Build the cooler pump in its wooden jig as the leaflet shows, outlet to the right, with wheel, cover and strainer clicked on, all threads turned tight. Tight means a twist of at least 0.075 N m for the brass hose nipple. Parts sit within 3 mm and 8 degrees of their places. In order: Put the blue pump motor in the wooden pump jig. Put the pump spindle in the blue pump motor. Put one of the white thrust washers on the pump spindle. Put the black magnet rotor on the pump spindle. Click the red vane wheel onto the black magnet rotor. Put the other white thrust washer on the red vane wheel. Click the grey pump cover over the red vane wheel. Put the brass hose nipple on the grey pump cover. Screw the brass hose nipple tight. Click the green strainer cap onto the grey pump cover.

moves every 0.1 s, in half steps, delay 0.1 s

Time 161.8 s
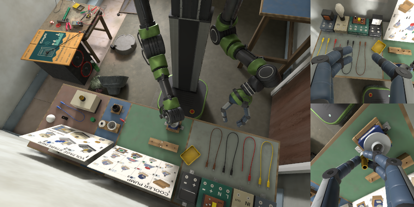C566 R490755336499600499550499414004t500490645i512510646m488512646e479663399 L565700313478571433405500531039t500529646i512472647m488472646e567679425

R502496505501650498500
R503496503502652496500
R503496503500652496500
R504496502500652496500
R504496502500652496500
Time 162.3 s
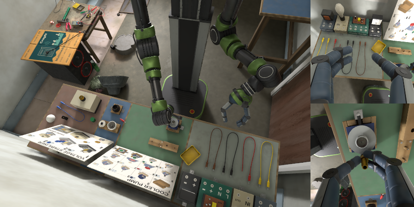C566 R490755336498600499454498411004t500490645i512511646m488512646e473664399 L565700313478571433405500531039t500529646i512472647m488472646e567679425

R502496501500652496500
R502496501500652496500
R500496500499652497500
R500496500497648497500
R500494500497634497500
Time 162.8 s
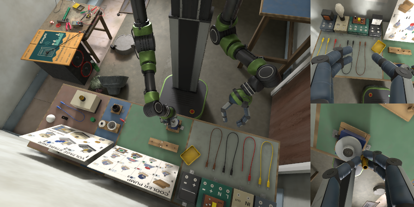C566 R490755336498600501400498491004t500490645i512510646m488512646e468672414 L565700313478571433405500531039t500529646i512472647m488472646e567679425

R502494501495614496500t500513494i500489496m500489495
R502494501497578497500t500505498i500496498m500496498
R500496500496546498500t500499500i500501500m500501500
R500496500t500498500i500502500m500502500
Rt500498500i500503500m500503500
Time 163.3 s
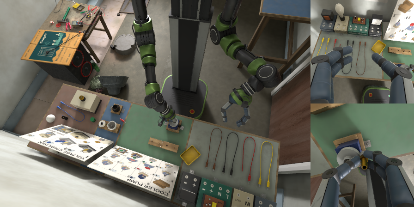C566 R491755336500600501414499550007t500488645i512511646m488513646e467677427 L565700313478571433405500531039t500529646i512472647m488472646e567679425

R499496502498502499500t500497500i500504500m500504500
Rt500494500i500506500m500505500
Rt500493500i500506500m500503500
Rt500493500i500504500
Ri500501500
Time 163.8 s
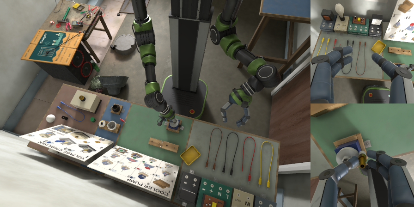C566 R490754336500600500414500552017t500483645i512518646m488518646e467677428 L565700313478571433405500531039t500529646i512472647m488472646e567679425

Rt500494501
R502492501
R502484501500496500500
R502484501500476500500t500495502
R501488503500448500500
R500494504500412500500t500499501
